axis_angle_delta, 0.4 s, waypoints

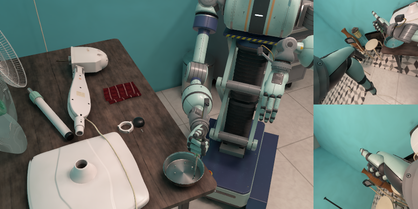R 797 -2 225, 55 82 13, 82 -56 10, 0, tips 68 94 80, 22 39 60, 5 37 57, -12 34 50. L 531 115 227, 0 0 -100, -100 0 0, 96, tips 15 12 123, 21 -106 124, 4 -106 125, -13 -107 122. Camera 1496 97 982, -71 -29 -64, -38 93 0

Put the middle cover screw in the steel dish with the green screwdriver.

right position: -0.3 -0.3 -1.0; rotation: -0.78 0.07 -0.62 0.1; thumb: -0.4 0.3 0.0; index: 0.0 0.5 -0.3; middle: 0.0 0.6 -0.5; ring: -0.1 0.5 -0.4
left position: 0.0 0.0 -0.1
